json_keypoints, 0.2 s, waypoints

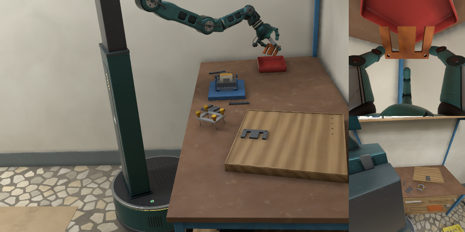R 788 39 146, 70 18 -70, 12 93 36, 79, tips 0 -61 152, 53 31 152, -18 10 147. Base. Camera -383 -1917 774, 24 88 -42, 95 -31 -10
{"arm": {"points": [704.7, 17.8, 229.3, 782.2, -6.8, 128.2, 794.4, 84.4, 163.5], "thumb": [0.0, -60.8, 152.1], "index": [52.9, 30.6, 152.3], "middle": [-18.0, 10.4, 147.0]}, "base": [0.0, 0.0, 0.000]}

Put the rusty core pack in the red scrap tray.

{"arm": {"points": [704.8, 17.8, 209.3, 783.2, 0.4, 110.9, 793.5, 77.3, 140.6], "thumb": [0.0, -33.8, 149.1], "index": [15.9, 12.6, 145.3], "middle": [-18.2, 10.9, 147.1]}}
